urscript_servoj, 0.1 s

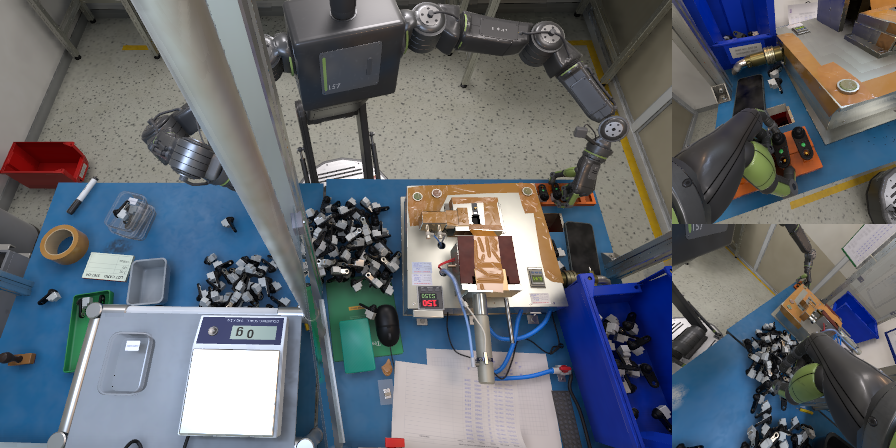R joints 69 63 -36 101 116 -100 -40, 396 -278 236, -2 0 -100, 9 100 0, 6, tips 15 32 125, 15 62 126, 7 43 74, -10 40 66, -21 39 59. L joints 73 73 -89 54 137 -62 -38, 476 518 17, -16 -41 -90, -98 20 8, 31, tips 15 -15 111, 16 -78 109, 6 -44 65, -10 -41 58, -21 -41 53. Torso joints 443. Base. Camera 863 -198 1014, -41 7 -91, 23 97 -3
servoj([1.2004, 1.0942, -0.6267, 1.7645, 2.0160, -1.7520, -0.6971]) # right
rq_move(239) # right
set_thumb([0.015, 0.032, 0.125]) # right
set_index([0.015, 0.062, 0.126]) # right
set_middle([0.007, 0.043, 0.074]) # right
set_ring([-0.010, 0.040, 0.066]) # right
set_little([-0.021, 0.039, 0.059]) # right
servoj([1.2774, 1.2814, -1.5584, 0.9465, 2.3862, -1.0769, -0.6632]) # left
rq_move(172) # left
set_thumb([0.015, -0.015, 0.111]) # left
set_index([0.016, -0.078, 0.109]) # left
set_middle([0.006, -0.044, 0.065]) # left
set_ring([-0.010, -0.041, 0.058]) # left
set_little([-0.021, -0.041, 0.053]) # left
set_torso([0.443])
set_base([0.000, 0.000, 0.0000])

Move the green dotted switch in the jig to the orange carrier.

servoj([1.2005, 1.0931, -0.6272, 1.7630, 2.0149, -1.7521, -0.6979]) # right
rq_move(238) # right
set_index([0.015, 0.062, 0.125]) # right
servoj([1.2901, 1.2987, -1.5647, 0.9983, 2.3426, -1.0369, -0.6362]) # left
rq_move(184) # left
set_thumb([0.015, -0.017, 0.111]) # left
set_index([0.016, -0.075, 0.109]) # left
set_little([-0.021, -0.040, 0.053]) # left
set_base([0.000, 0.000, -0.0001])
